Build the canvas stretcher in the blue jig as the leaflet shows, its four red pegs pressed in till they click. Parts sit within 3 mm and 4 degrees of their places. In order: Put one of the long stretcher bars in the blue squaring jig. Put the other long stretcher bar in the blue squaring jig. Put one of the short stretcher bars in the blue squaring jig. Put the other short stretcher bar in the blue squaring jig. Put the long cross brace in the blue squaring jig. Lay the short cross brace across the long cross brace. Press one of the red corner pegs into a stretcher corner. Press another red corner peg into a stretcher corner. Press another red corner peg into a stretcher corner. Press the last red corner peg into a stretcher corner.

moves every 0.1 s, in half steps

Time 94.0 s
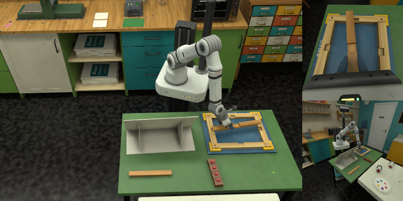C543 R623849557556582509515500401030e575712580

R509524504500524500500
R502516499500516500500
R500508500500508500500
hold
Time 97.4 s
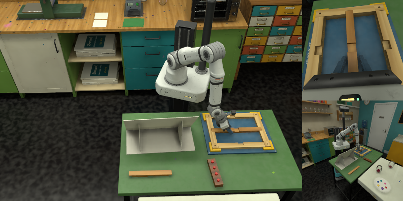C543 R624859558557582502502501400043e580720576

hold
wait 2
R500486500
R500474500500498500500
R499466498499488498500
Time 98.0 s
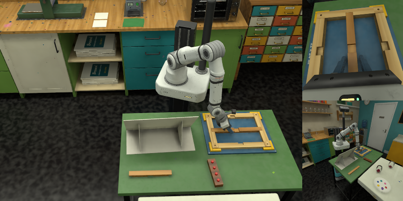C543 R624857558557582502503500400043e579717577

R497464497500476500500
R491464490500466500500
R486466485500462500500
R480470481500460500500
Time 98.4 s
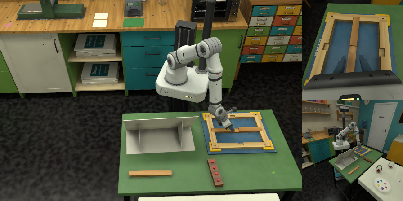C543 R623849556556582514524500403043e575714578

R477474477500460500500
R475476476500460500500
R472480474500460500500
R468482474501460502500
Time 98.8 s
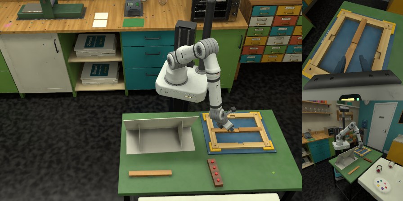C543 R618845552551582527547500412043e570714576

R463484471501460502500
R460484469500460500500
R460486469500460500500
R458488468500460500500
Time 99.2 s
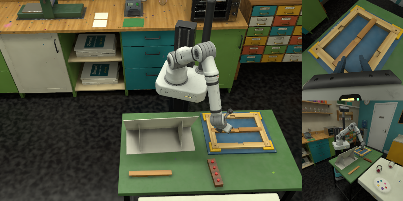C543 R610841545539582542573500432043e567717572

R456490467500460500500
R451492466500460500500
R449494466498460501500
R447494465498460501500
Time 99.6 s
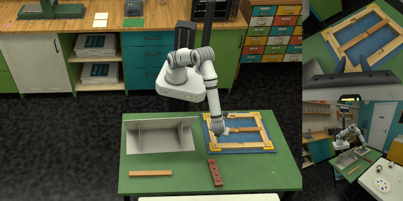C543 R600839538526582551589499455043e565721568

R445494465500460500500
R442496462500460500500
R438498463501460502500
R436498462501460502500
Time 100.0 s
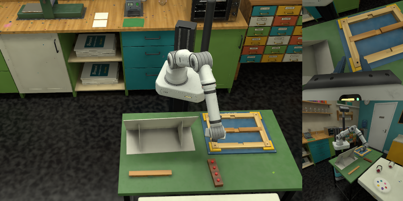C543 R588838530510582556598499483043e563726563

R436498462500460500500
R433500460498460501500
R429502459498462501500
R427502460501462502500
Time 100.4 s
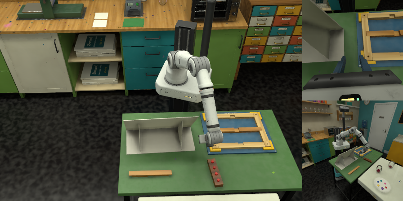C543 R575838523496582557600499508043e560731560

R424504459501460502500
R424504459500460500500
R422504459500460500500
R418504458498460501500
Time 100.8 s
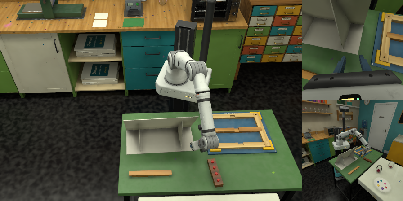C543 R560839514481582554594499535043e556736556

R418506458499460502500
R416508459499460502500
R414508457498460501500
R412508458500460500500
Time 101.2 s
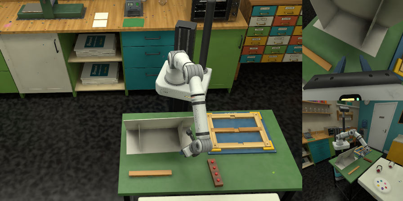C543 R540841504465582545578499563043e552739554

R410508458500460500500
R410510458498458501500
R408510461498460501500
R404510462499460502500
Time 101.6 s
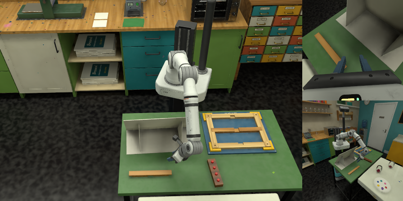C543 R521842495454582533557499582043e545740553

R404510462499460502500
R405512464498460501500
R406512466498460501500
R406512468498460501500
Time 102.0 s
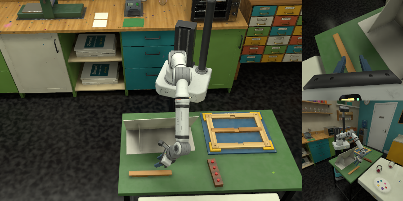C543 R502845488446582519531499595043e536741552

R409514471498460501500
R419518477500462500500
R435520483500466500500
R459518488498474501500
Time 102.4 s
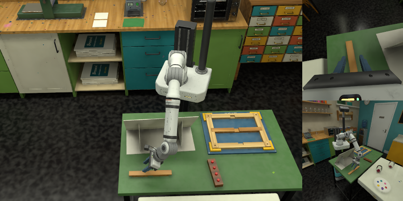C543 R486848483443582506508499600043e528742553

R482514495498484501500
R495506497498492501500
hold
hold
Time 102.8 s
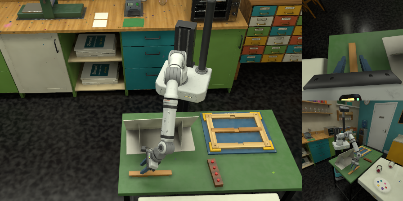C543 R482851482443582499497500600043e527742553

hold
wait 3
R501508502
R500518500
R500532500
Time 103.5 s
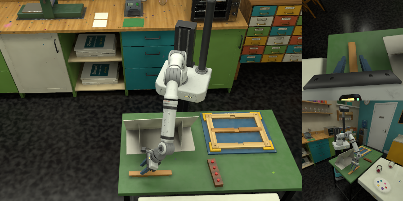C543 R482853482443582499497500600043e527743553

R500538500501500502500
R500538500
R500532500
R500526500
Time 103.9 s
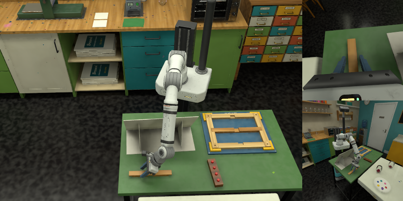C543 R482860482442582499497499600043e526748551

R501518502
R501510502
hold
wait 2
R500498500500500500472
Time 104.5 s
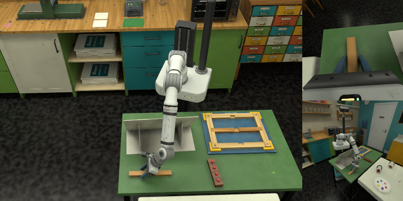C543 R482862482442582499497499600043e526750550

hold
hold
hold
hold
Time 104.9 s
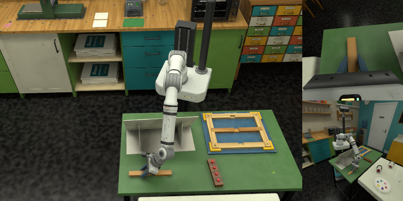C543 R482862482442582499497499600030e526750550

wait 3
R500490500
R500476500
R500458500
R501442502
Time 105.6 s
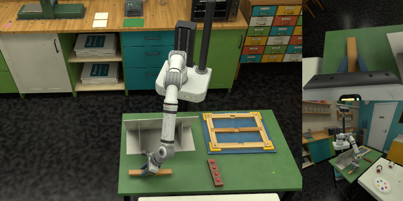C543 R482858482442582499497499600029e527747551

R501422502
R501410502
R501408502
R500418500502500499500
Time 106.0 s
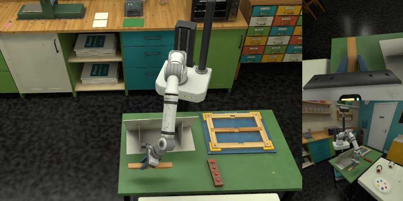C543 R482841482442582499497500600029e527735556

R500440500
R500462500
R500482500
hold
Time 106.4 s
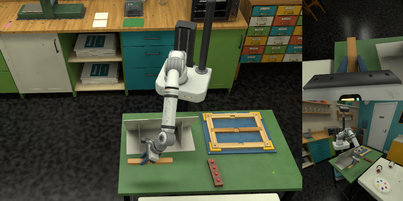C543 R482832482443582499497499600029e528731559

hold
R498500501 B500500502
B497500509
B491500522
R503496503 B485500538
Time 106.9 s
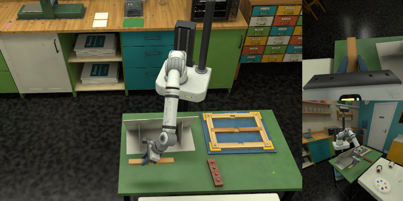C543 R486832482443582498495499600029e530731560

B480501553
R504498501 B475502569
B471502586
R504498501 B469502600
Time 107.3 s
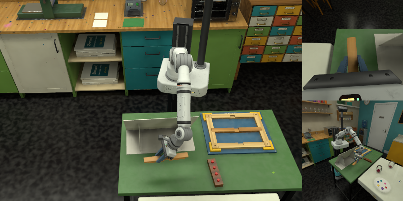C543 R508832486443582492484499599029e542731569

B469504608
R504500500 B470505616
B472505620
B476506617
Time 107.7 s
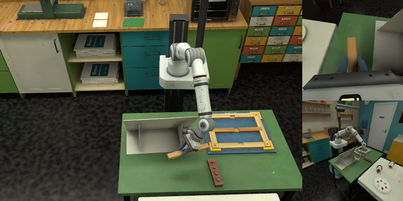C543 R541832496445582482466499594029e560731583

B482509603
B487510586
R498504498 B491509563
R490498500
